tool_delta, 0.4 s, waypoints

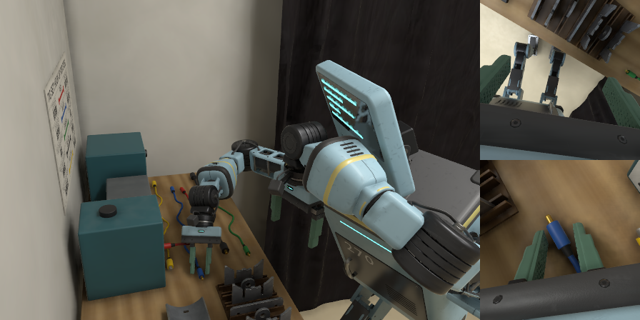R -83 739 884, 0 79 -61, -100 2 2, 32. L 139 483 727, 0 100 0, -59 0 81, 110. Base. Camera 1615, 2 41 91, 100 -4 0

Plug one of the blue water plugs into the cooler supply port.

R499502498508500491495 L500500500 B500500500
